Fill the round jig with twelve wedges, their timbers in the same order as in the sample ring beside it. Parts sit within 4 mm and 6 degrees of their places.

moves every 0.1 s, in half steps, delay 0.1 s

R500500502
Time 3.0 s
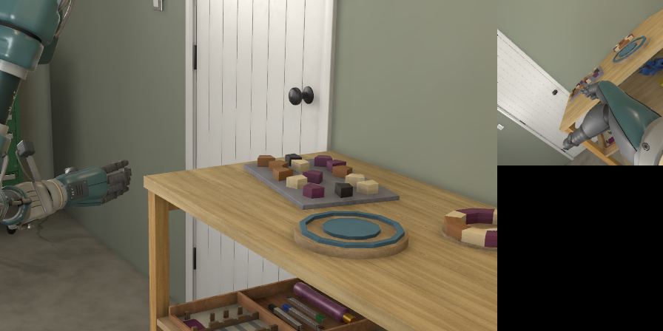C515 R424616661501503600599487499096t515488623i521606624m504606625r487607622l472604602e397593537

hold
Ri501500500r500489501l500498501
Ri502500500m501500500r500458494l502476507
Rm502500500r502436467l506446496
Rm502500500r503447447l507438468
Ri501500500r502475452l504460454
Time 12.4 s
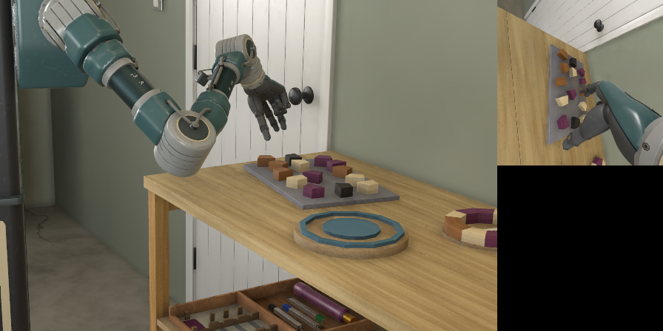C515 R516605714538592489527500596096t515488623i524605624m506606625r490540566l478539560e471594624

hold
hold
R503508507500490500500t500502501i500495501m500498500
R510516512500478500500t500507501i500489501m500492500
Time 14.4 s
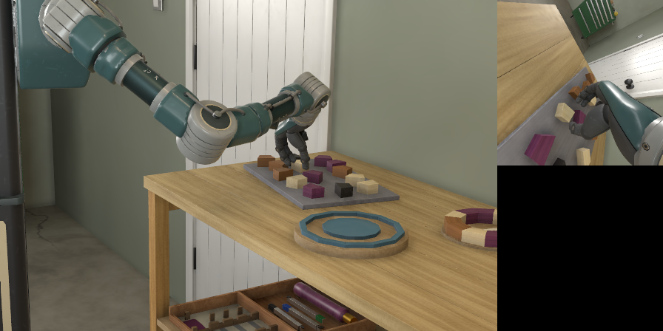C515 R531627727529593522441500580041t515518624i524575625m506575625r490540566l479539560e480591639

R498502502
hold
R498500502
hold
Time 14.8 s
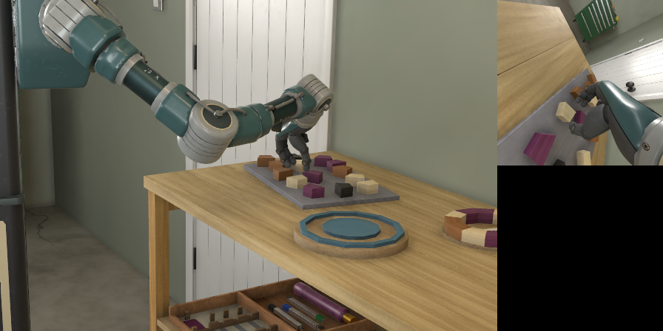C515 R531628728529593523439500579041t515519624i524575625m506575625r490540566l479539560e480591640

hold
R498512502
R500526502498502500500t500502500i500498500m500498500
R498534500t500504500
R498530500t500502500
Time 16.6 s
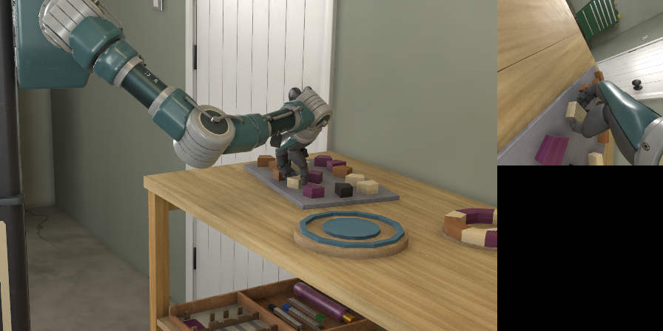C515 R531637727529593522439500579029t515523624i524568626m507568626r490540566l479539560e479594641

Rt501518496i499494498m499493497r500500497
Rt502520495i499492498m499491497l500500497
Ri499491498m500490497r500500497
Rt501519495i499490498r500500497l501501498
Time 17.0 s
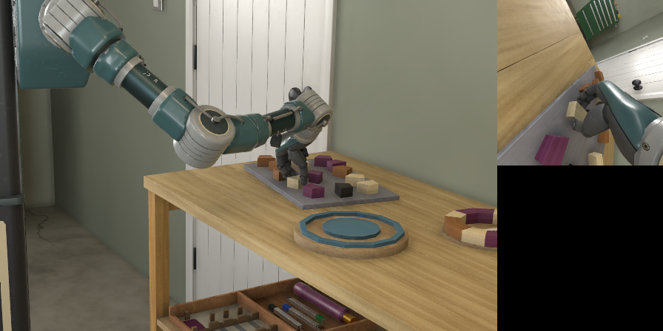C515 R531637727529593522439500579027t515526624i523568625m506568625r490540563l479539557e479594641

Rl501501498
Rr500500497l501501498
hold
R498498502r500501497l500500498
R498490502
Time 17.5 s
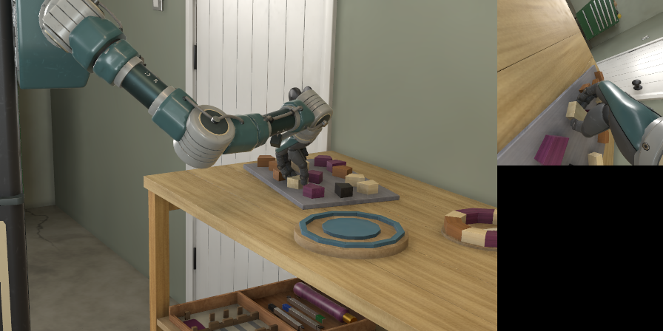C515 R531637727529593522439500579027t515525624i523567625m506567625r490540560l479541554e479594641

R498480502r500501498l500500498
R498466502
R498460500500502500500
R502462490500512500500r500501499l500501499
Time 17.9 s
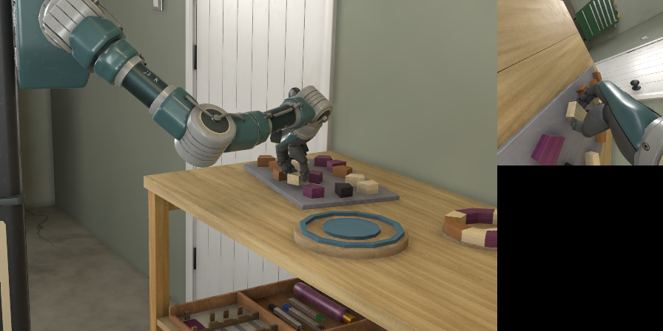C515 R531634728529593522439500579027t515525624i523567625m507567625r490541557l479541552e479593641

R508472479502524500500
R513480466502534500500
R515486458502538500500r499501499
R517488455502540500500
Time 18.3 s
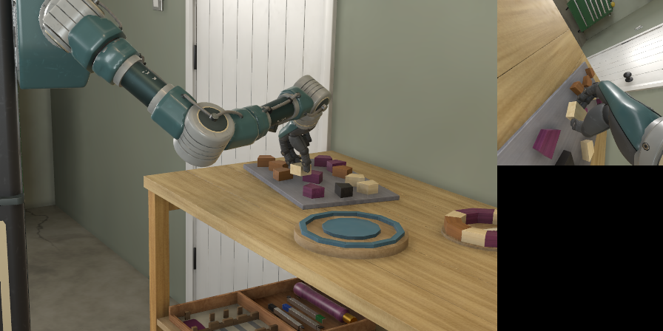C515 R533627724531593518451499587027t515525624i523567625m507567625r490542556l478541551e478592635

R517490455502542500500
R519492455500542500500
R519492455500542500500
R519494455502542498500
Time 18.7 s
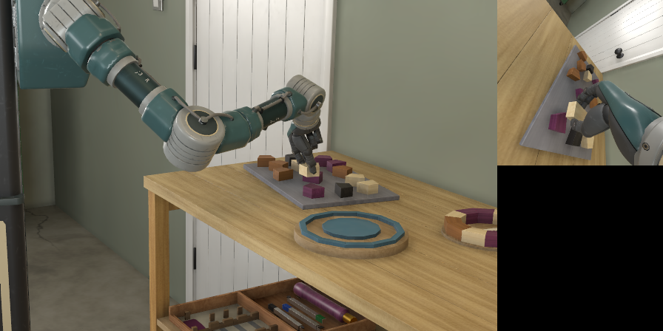C515 R538626714535593510478498598027t515525624i523567625m507567625r490542556l478542551e474592626

R520494453502542498500
R518494453502542500500
R519494455500542500500
R519496455500542498500
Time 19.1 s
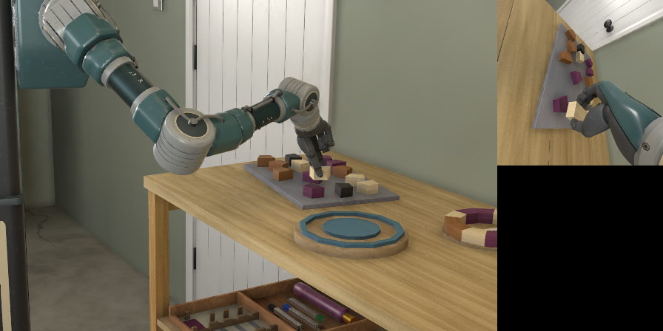C515 R542624704536593501507496600027t515525624i523567625m507567625r490542556l478542551e470591620

R519496455500540498500
R520494453502542498500
R520496453502542498500
R520496453502542498500
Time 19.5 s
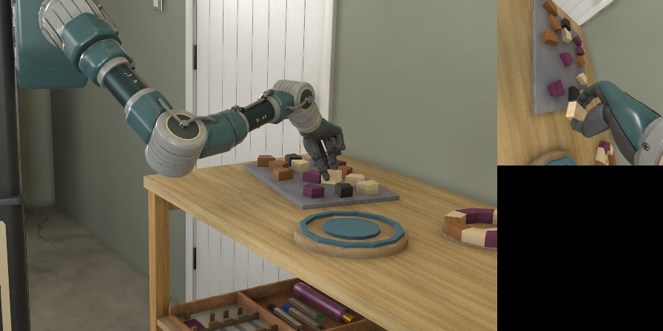C515 R547624694536593492535495593027t515525624i523567625m507567625r490542556l478542551e467592616

R519498455500542500500
R521496455500542498500
R521496455500542498500
R520496453500542498500
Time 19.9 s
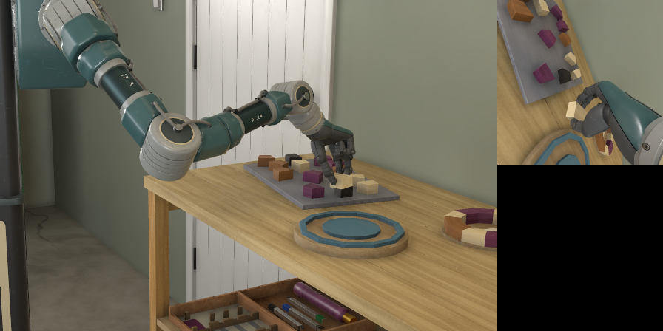C515 R552623684532593483561493579027t515525624i523567625m507567625r490542556l478542551e465593615

R520496453500542498500
R522498453500540498500
R521498455500540498500
R522498453498542498500
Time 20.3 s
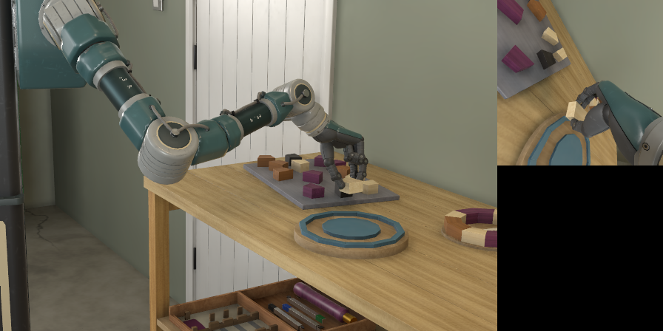C515 R556623674527593476581492558027t515525624i523567625m507567625r490542556l478542551e464595616

R520498453498542498500
R522496453498542498500
R522498451501542496500
R522498453501542496500
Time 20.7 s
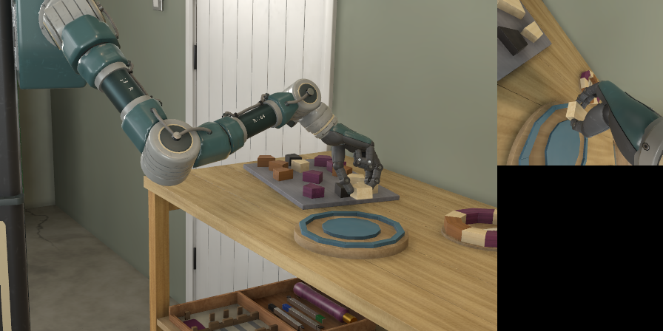C515 R561623664520593469594491532027t515525624i523567625m507567625r490542556l478542551e465597619

R522498453498542498500
R522496453498542498500
R522500453498542498500e522494521
R522500451498542498500
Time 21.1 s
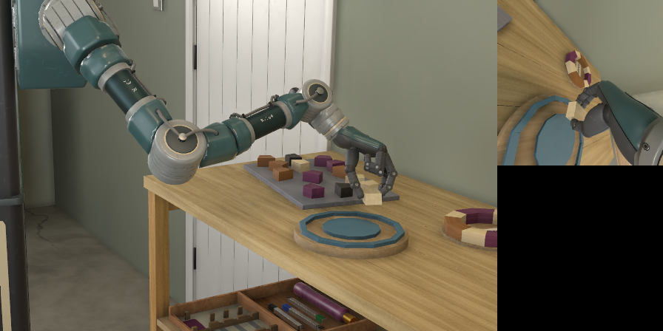C515 R565623654512593465599489504027t515525624i523567625m507567625r490542556l478542551e468597624

R522500451498540498500
R519500455498538498500
R517500458498536498500
R515502466498530498500
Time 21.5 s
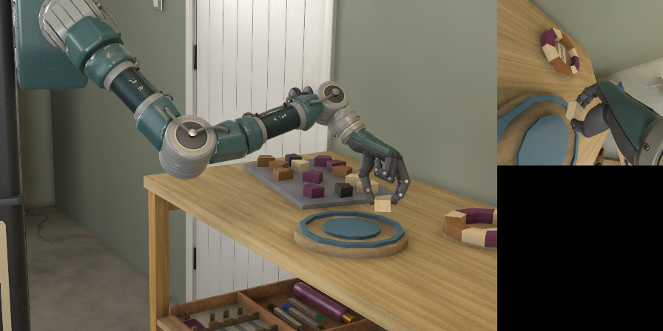C515 R570623644502593462596488476027t515525624i523567625m507567625r490542556l478542551e472596628

R512502472498524498500
R508502481498518498500
R502502488498512498500
R501502494500508498500
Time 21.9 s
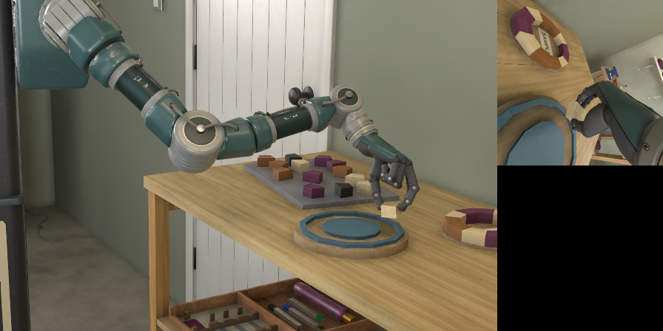C515 R573624638496593462590487459027t515525624i523567625m507567625r490542556l478542551e476594633

R498500498500504500500
R498500500
hold
hold
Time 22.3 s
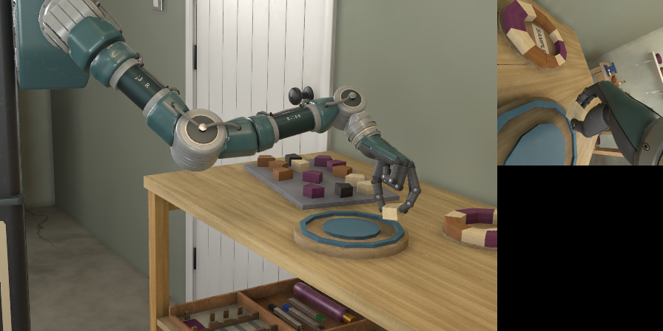C515 R573625637495593462588486455027t515525624i523567625m507567625r490542556l478542551e476594634

Rt502519494i499490497r500501500
hold
hold
R493508503500504498500
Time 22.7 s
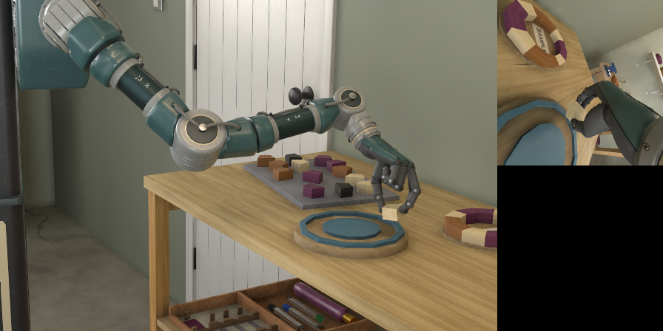C515 R573625637495593462589486456027t515525624i524567625m507567625r490543556l478542551e476594634

R491518506503504496500
R491524506
R495522505
R495522503
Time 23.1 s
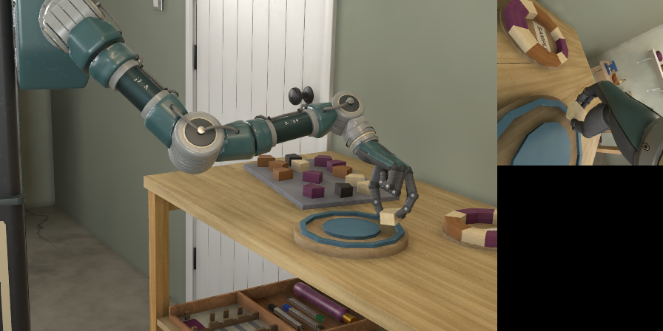C515 R573628638496593464588486454027t515525624i524567625m507567625r490543556l478542551e475595634

R493520505
R491516502500502500500
R493510503
R493506505502500502500
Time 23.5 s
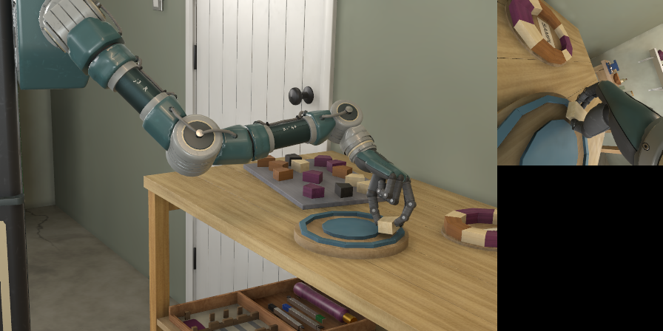C515 R572633638496593464587486454027t515525624i524567625m507567625r490543556l478542551e474597635

R491502506501500504500
R493502503506500511500
R500500500509500516500
R502502498509500516500
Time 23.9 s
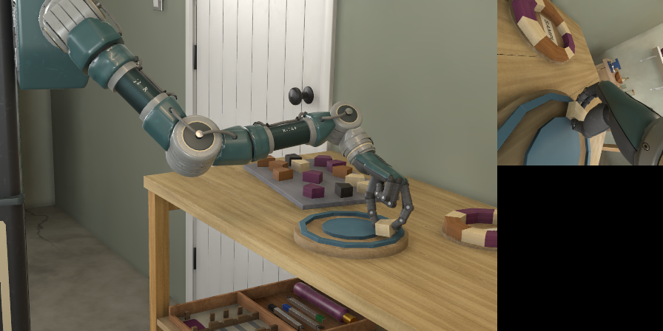C515 R571634639492593465588490453027t515526624i524567625m507567625r490543556l478542551e474597635

R502502498506500511500
R500502498
R500500500t502515497i499492498m499493498
Rt501505499i500498499m500498499
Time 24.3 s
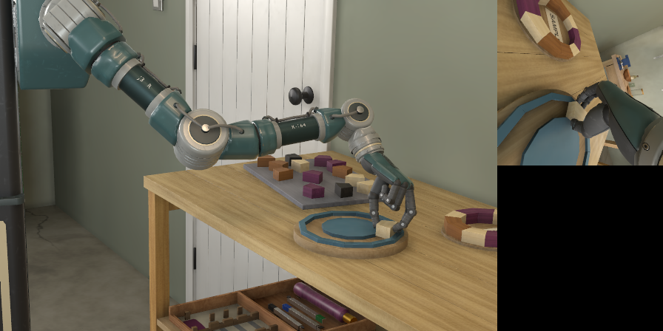C515 R572635638484594469588500453027t515525624i524567625m507567625r490543556l478542551e477594637

Rt500499500i500501500m500501500
Ri500502500m500502500
Rt500499500i500503501m500502500
Rt500499500i500504501m500503500
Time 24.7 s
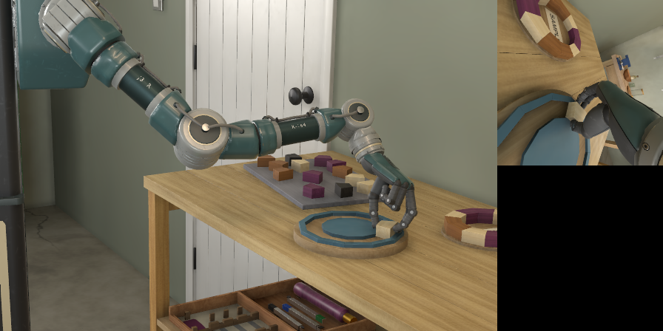C515 R572635638484594469588499453030t515523624i523567625m506568625r490543556l478542551e477594637

Rt500496500i500507501m500506500r500499501l500499501
Rt500495500i500508500m500505500r500500503l500498504
Rt500497500i501509500r500499504l500499503
Rt500499500i501507500r500499503l501498504
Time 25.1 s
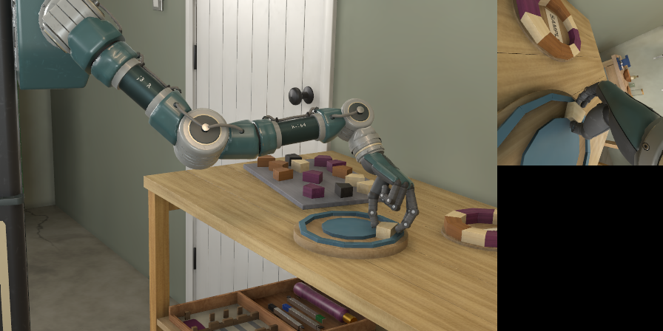C515 R572635639484594469588499453038t515520624i523571625m506574625r490542557l478541553e477594638

Rr500497504l501499504
Ri500499500r500498504l501499504
Ri500497500l500501503
Rr500500502l500500502
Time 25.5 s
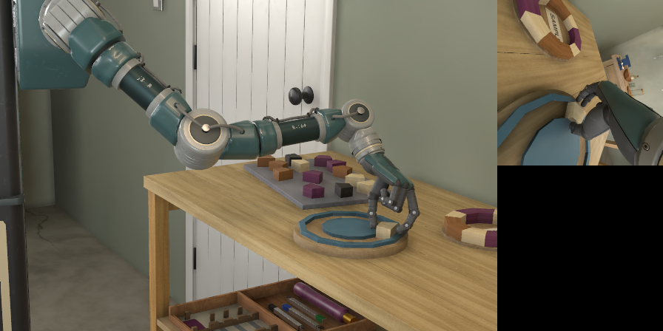C515 R572635638484594469588500453042t515519624i524578625m506575625r490540562l479539558e477594637

Rr500500502
Rr500500502
R498494500m500501500
R498486500
R498476502
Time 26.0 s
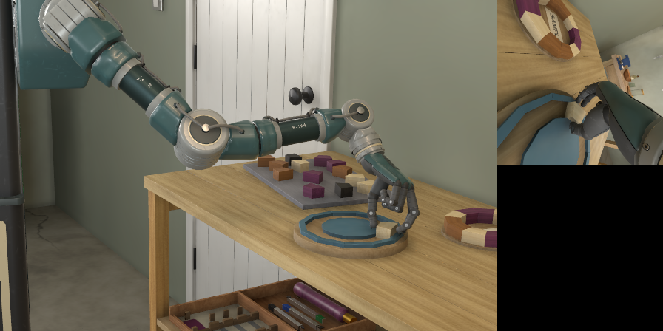C515 R572635638484594469588500453041t515519624i524575625m506575625r490540565l478539560e477594637

R497466504
R491462514503502496500
R478458536506504493500
R462464564509506487500
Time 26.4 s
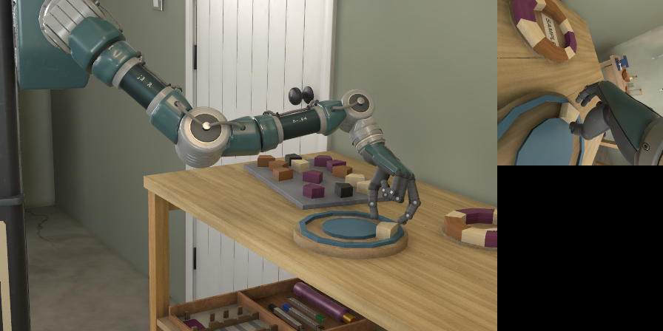C515 R572629639485594470588499453041t515519624i524575625m506575625r490540566l478539560e478593637

R451468588509508484500e482526511
R445480601509510484500
R444484605512510482500
R443490607512510482500
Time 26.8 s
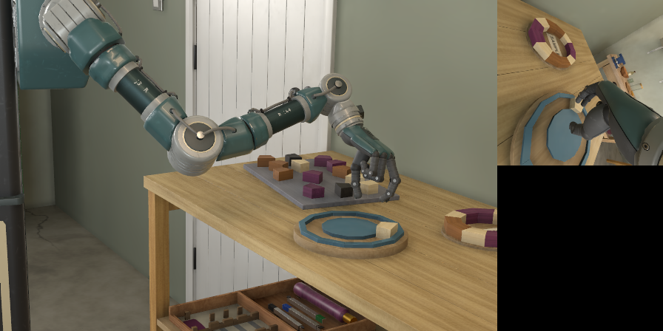C515 R563623655493597477585493448041t515519624i524575625m506575625r490540566l478539560e474598638

R442492604512510482500
R442496606513508484500
R444496605515508485500
R444498605515510485500e479524553
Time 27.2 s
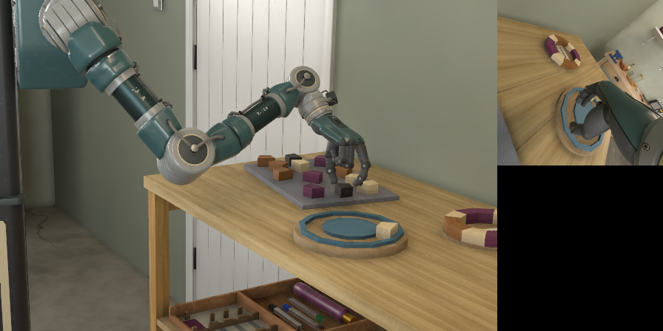C515 R552621676505599486580488442041t515519624i524575625m506575625r490540566l478539560e469606647

R444500605515510485500e479520555
R444502605517510487500e478520559
R443502607518508489500e475520564
R444504605518508489500e474518566
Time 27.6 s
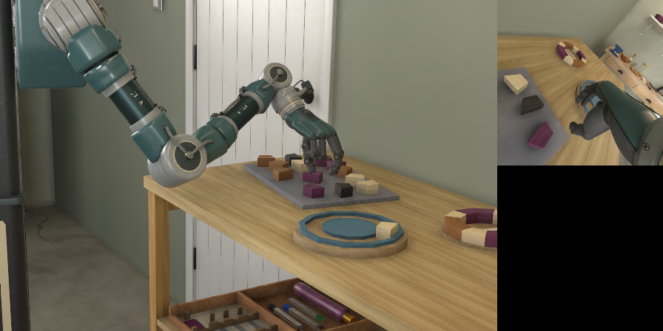C515 R542622697514599496575487435041t515519624i524575625m506575625r490540566l478539560e464611658

R446506605520510490500e470516567
R446508605520510492500e470512567
R446508605520510492500
R449510600520508492500e477502554
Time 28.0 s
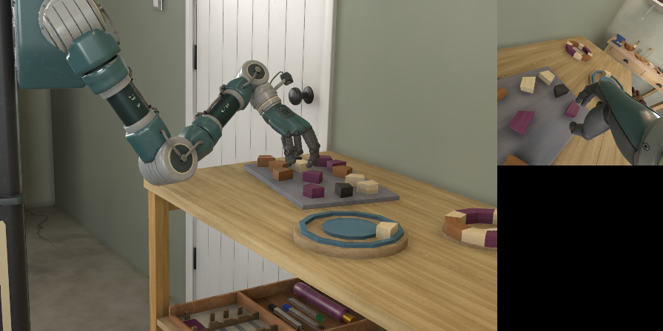C515 R531623719521597509570491429041t515519624i524575625m506575625r490540566l478539560e458614671

R455514593518508493500e499492535
R462514578515506495500e517486518
R471516561513506497500e518488512
R481514543509504498500e513490509
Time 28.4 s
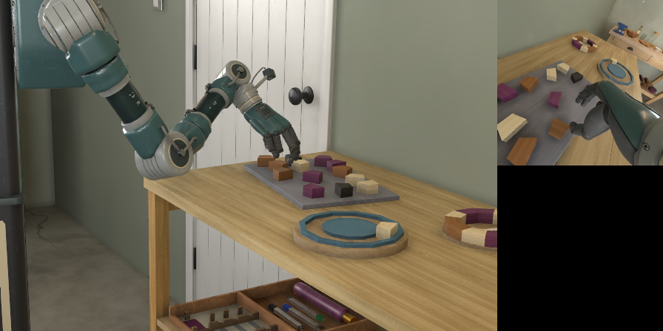C515 R522625737527594519565497424041t515519624i524575625m506575625r490540566l478539560e456614679

R489514524506502499500e510492502
R496508511e507496497
Re505498497
R498500500500500500500
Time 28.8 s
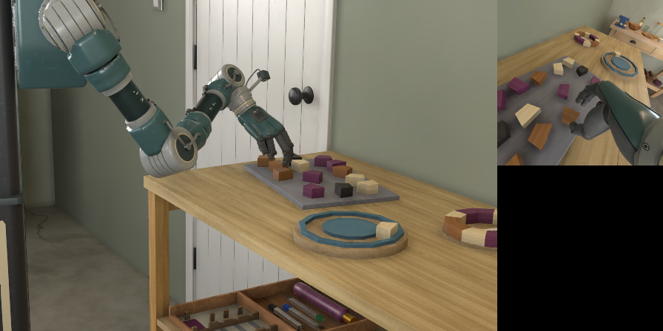C515 R520628744528593523564500423041t515519624i524575625m506575625r490540566l478539560e458612680

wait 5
R498498500
hold
hold
hold
R503510507500502498500
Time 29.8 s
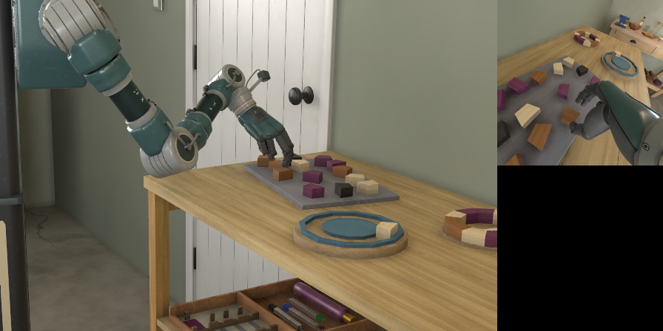C515 R520628743528593523564500423041t515519624i524575625m506575625r490540566l478539560e458612680

R506520511t500502500i500498500m500498500e507494506
R505528513500502500500t500504500e507494504
R506528509t500502500
R505526507t500506499i499497499m500497499l501500499
